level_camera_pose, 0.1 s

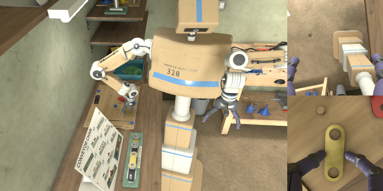R -124 1131 1227, -19 97 18, 69 0 72, 33, tips 0 -25 146, 0 25 147. L 338 716 697, 0 100 0, -96 0 28, 126, tips 0 75 146, 0 -74 147. Base. Camera 1160, 0 63 78, 100 0 0
R469783557481597518569500572033t500500500i500500500 L585679424500600500404500528126t500500500i500500500 B500500500

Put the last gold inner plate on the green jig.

R469783557481597518569500572017t500506500i500488500
